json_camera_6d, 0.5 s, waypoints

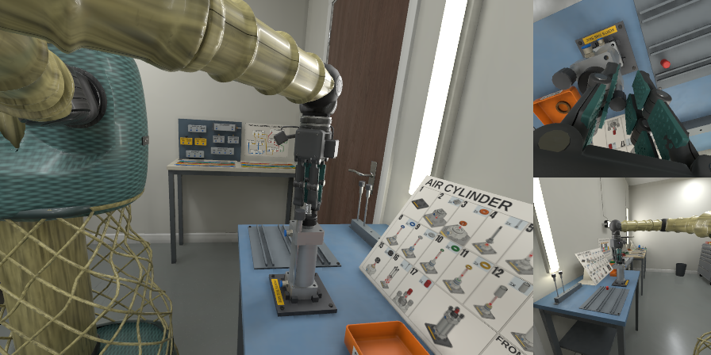R 91 43 535, -6 97 23, 48 -17 86, 20. Base. Camera 376, 6 -97 -22
{"arm": {"position": [0.091, 0.043, 0.535], "rotation": [-0.874, -0.158, 0.460, 0.483, -0.171, 0.859], "gripper": 0.020}, "base": [0.000, 0.000, 0.000]}

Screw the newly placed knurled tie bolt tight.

{"arm": {"position": [0.101, 0.042, 0.543], "rotation": [-0.321, -0.233, 0.918, 0.946, -0.021, 0.325], "gripper": 0.012}, "base": [0.000, 0.000, 0.000]}
